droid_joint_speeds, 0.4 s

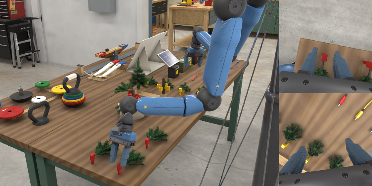R joints 36 21 87 5 -102 -172, 495 -496 160, 13 0 -99, -67 -74 -9, 94. L joints 39 1 94 -19 -81 -126, 362 533 67, -2 40 -92, 100 4 0, 40. Torso joints 778. Base. Camera -234 1297 763, 50 -77 -39, -84 -54 -1

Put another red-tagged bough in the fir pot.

[0.00, 0.00, 0.00, 0.00, 0.00, 0.00, 0.00, -0.03, -0.03, -0.17, -0.01, 0.20, 0.08, 1.00, 0.000, 0.000, 0.000, 0.000]
